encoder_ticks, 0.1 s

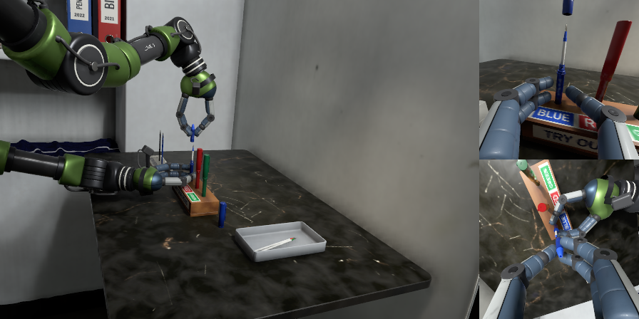R joints -49 51 56 -33 -88 -124, 562 258 935, -6 -2 -100, -98 20 5, 0, tips 0 -9 146, 12 10 147, -12 6 145. L joints 9 -18 92 112 -37 -27, 555 251 816, 96 27 0, 27 -96 0, 17, tips 0 17 145, 12 -16 146, -12 -18 146. Torso joints 570. Base. Camera 347 -709 1161, 33 90 -29, 95 -31 9
1485,2624,2681,1677,1047,641,0,0,-9,146,12,10,147,-12,6,145,2150,1847,3098,3323,1632,1742,17,0,17,145,12,-16,146,-12,-18,146,570,0,0,2048

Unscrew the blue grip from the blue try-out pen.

1486,2622,2684,1677,1046,640,0,0,-6,145,12,4,144,-12,5,145,2150,1846,3099,3323,1632,1742,19,0,18,146,12,-16,146,-12,-19,147,570,0,0,2048
